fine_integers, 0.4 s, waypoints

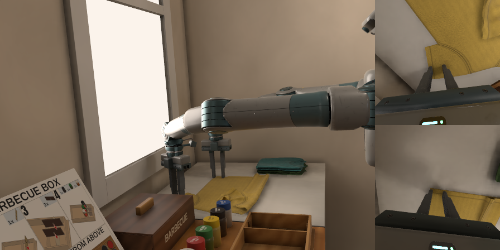R 777 -120 794, 0 0 -100, -97 -24 0, 32. L 780 198 794, 0 0 -100, -96 28 0, 32. Base. Camera -71 1345 1258, 56 -82 -13, -83 -55 -8
77743,-11956,79445,24701,-19404,-33,3216,77970,19790,79450,-18814,25142,-19,3220,0,0,0

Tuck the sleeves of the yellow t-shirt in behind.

77755,-11954,78871,24684,-19393,-58,3225,77975,19842,79015,-18819,25158,11,3223,-6,11,-3
